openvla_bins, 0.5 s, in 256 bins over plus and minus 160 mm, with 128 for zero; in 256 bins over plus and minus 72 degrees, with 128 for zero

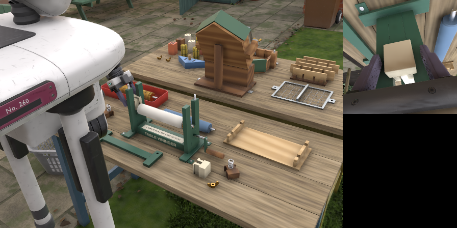R -178 -62 1447, 47 86 20, 58 -47 67, 64. Base. Camera 1636, -6 -84 -53

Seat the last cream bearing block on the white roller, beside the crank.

113 89 109 130 127 130 149 128 128 128
